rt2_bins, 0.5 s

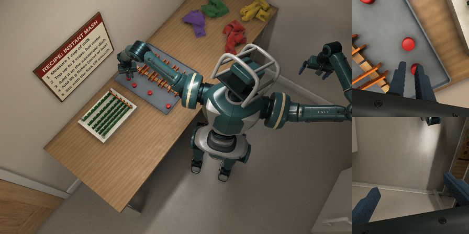R 313 -365 1161, 0 0 -100, 0 100 0, 110. L 210 661 893, 0 0 -100, -40 91 0, 17. Base. Camera -610 72 2379, 38 14 -91, 27 -96 -3

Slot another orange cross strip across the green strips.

0 128 128 128 128 128 128 0 180 112 127 128 128 60 216 128 128 128
